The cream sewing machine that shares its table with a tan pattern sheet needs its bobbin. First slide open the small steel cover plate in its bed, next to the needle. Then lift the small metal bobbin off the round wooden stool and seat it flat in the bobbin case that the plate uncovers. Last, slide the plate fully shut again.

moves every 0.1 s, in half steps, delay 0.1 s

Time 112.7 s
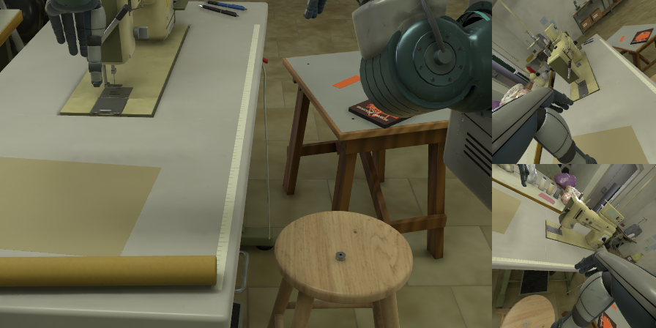C531 R536590526500600500426500567093t515490622i521603619m504605623r487605619l472601598e640522502 L442593487500600500524500403093t515510622i521397619m504395623r487394619l472398598e522509458

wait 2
Li501500500r500508502l500502501
Li502500500m501500500r500536501l501519507
Li502500500m502500500r501558485l504543503
Lr503559464l508559481
Lr504536463l509547467
Lr503514474
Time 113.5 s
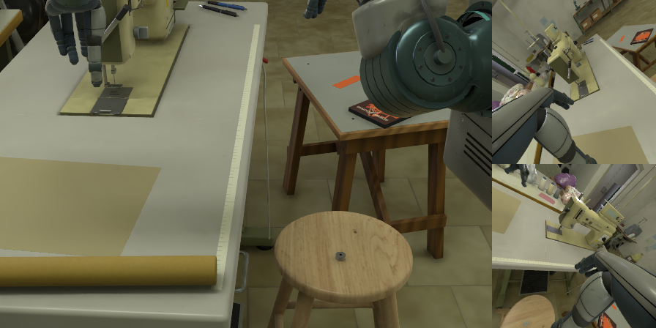C531 R536590526500600500426500567093t515490622i521603619m504605623r487605619l472601598e640522502 L443593487500600500524500403093t515510622i523397619m506395623r489454606l476443601e522509458

Ll502506489
Lr500501495l501501498
L499500502l501501498
L498502506502500501500r500501498
L498504516506498502500
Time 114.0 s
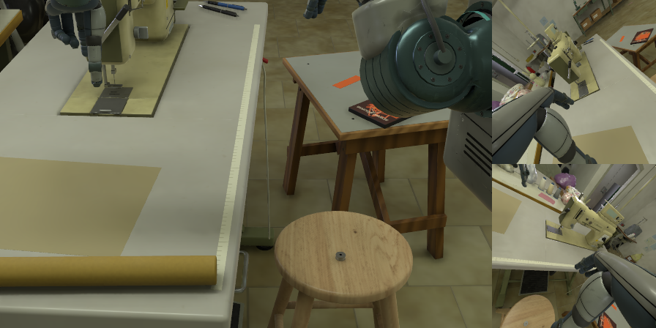C531 R536590526500600500426500567093t515490622i521603619m504605623r487605619l472601598e640522502 L442593487500600500524500403093t515510622i523397619m506395623r491468580l481467574e522509458

L495504526512496504500l501500499
L491504536515494506500r500500499
L488506543517492508500l501499499
L489508549520490507500e492502497
L488508553521486508500e492500494
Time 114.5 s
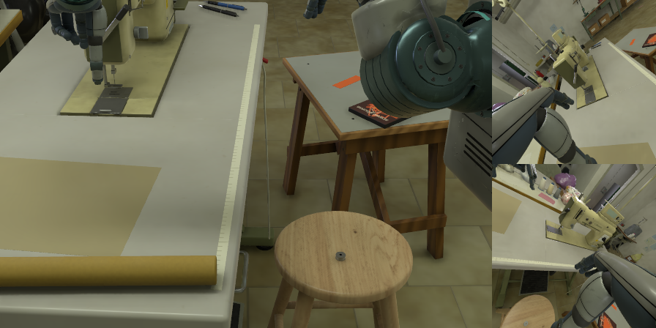C531 R536590526500600500426500567093t515490622i521603619m504605623r487605619l472601598e640522502 L440595497494599512529513405093t515510622i523397619m506395623r491469578l481468571e520510458

L485508554524482508500e492500497
L486510552524476505500e491502498
L487514550522472504500e491502498
L489518544520470500500e491504498
L494524538518468496500e490504500
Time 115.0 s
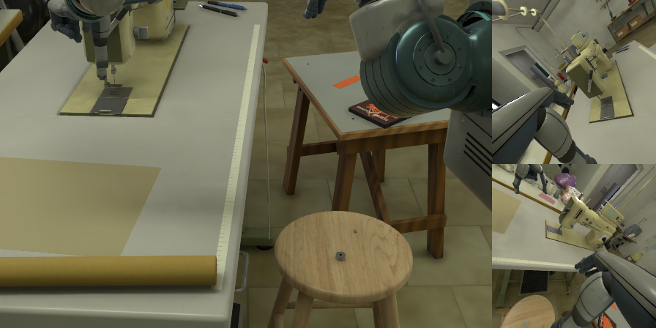C531 R536590526500600500426500567093t515490622i521603619m504605623r487605619l472601598e640522502 L436597510486595528544531416093t515510622i523397619m506395623r491469578l482467571e518510458

L500528530513466492500e491504498
L505530524510464487500e492502497
L507526520506464485500e494500495
L510516517503464482500e499494492
L518510516501466478500e501492488
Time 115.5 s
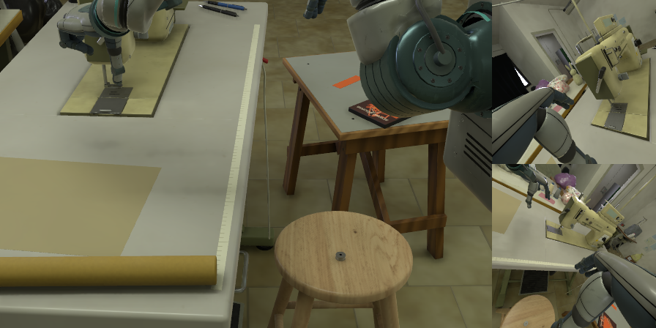C531 R535590526500600500426500567093t515490622i521603619m504605623r487605619l472601598e640522502 L437605518485593533573533440093t515510622i523397619m506395623r491469578l482467571e516511456

L528510516501472476500e502492487
L538512516499476472500e500492487
L544512515497480470500e500492487
L548510516497484470500
L549508514499488472500
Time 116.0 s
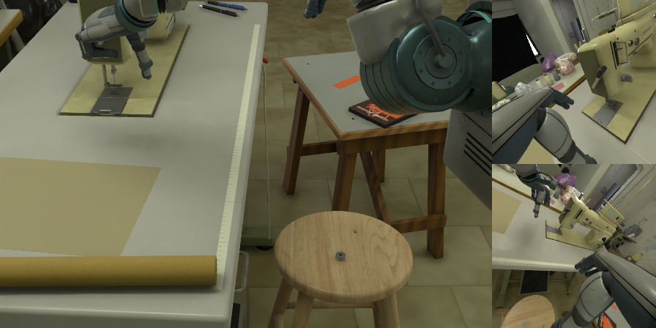C531 R535590526500600500426500567093t515490622i521603619m504605623r487605619l472601598e640522502 L446608522499596530590514458093t515510622i523397619m506395623r491469578l482467571e516509454

L546504515501492476500
L539504511500496480500
L528502509499498484500
L520500507500500490500e500500497
L509500504499500494500
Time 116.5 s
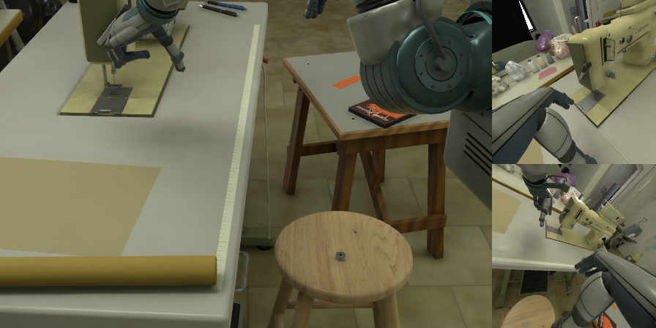C531 R536590526500600500426500567093t515490622i521603619m504605623r487605619l472601598e640522503 L458610525517594529593494465093t515510622i523397619m506395623r491469578l482467571e515508451

hold
hold
hold
R528500506 L484514511t500493500i500506502m500507500
R556500515 L469526524t500488500i500511503m500512500
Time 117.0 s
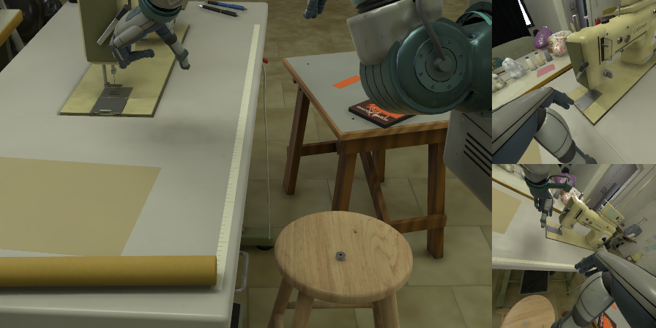C531 R535590526500600500426500567093t515490622i521603619m504605623r487605619l472601598e640522502 L459610526519594529593492465093t515510622i523397619m506395623r491469578l482467571e516508452

R574500521 L464532531t500488500m500512500
R582502521 L466530532t500489500i500509502m500512500
R581500518 L466530529t500489500i500513501m500512500
R577500517 L464530528t500490500i500516501m500512500
R561500515 L466530529t500493500m500512500
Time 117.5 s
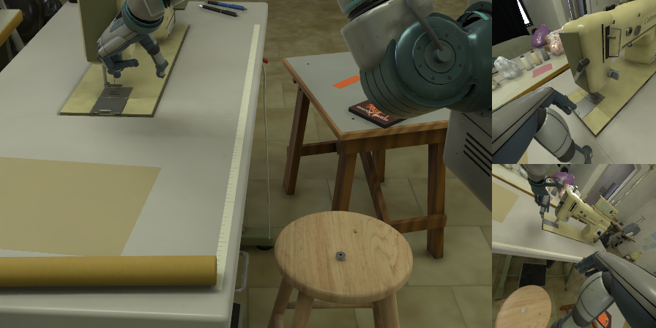C531 R557590531500600500426500567093t515490622i521603619m504605623r487605619l472601598e662524501 L449618534520594529593491465060t515491622i523415623m506415623r491469578l482467571e506519460

R543500512 L464532531t500494500i500510500m500511500
R522500507 L463532530t500495500i500505500m500505500
L466530529t500494500i500503500m500503500
L468526526502498501500t500502500i500502500
R500500500 L473522522t501492498i500507499m500507498r500501498l501501498
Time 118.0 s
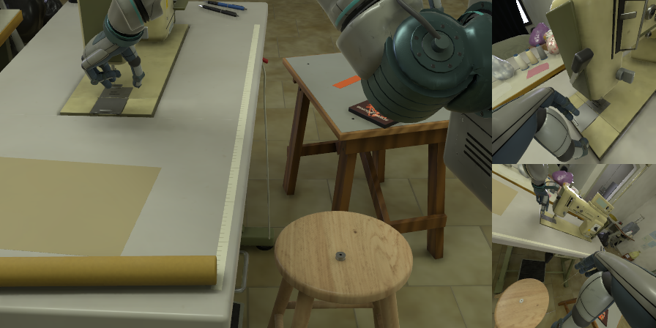C531 R565590533500600500426500567093t515490622i521603619m504605623r487605619l472601598e668525500 L441626541520594529593491465040t515482622i523427623m506427623r491469578l482467571e500529465

L486512512502500501500t500496500i501500500m501500500r500500499l501500500
L496502505t500497500i500499500m501500500
L500498500t499499500i500497500m500497500
Lm500499500l500500501
L500502500
